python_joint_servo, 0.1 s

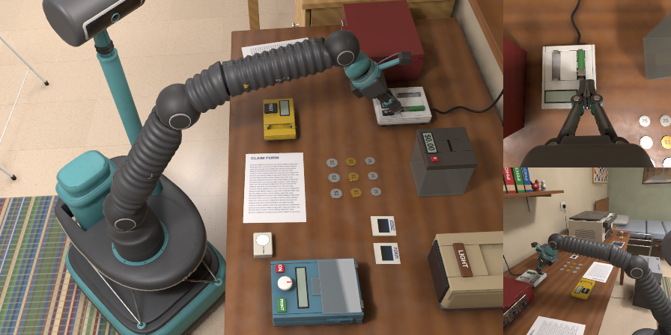R joints -53 25 55 -5 62 8, 520 567 59, 42 43 -80, 71 -70 0, 0. Torso joints 66. Camera 946 -276 971, -47 41 -78, 71 70 -7
arm.servo_j([-0.918, 0.444, 0.967, -0.087, 1.082, 0.142])
arm.gripper.move(0.000)
torso.move(0.066)

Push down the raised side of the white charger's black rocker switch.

arm.servo_j([-0.918, 0.444, 0.980, -0.087, 1.072, 0.144])
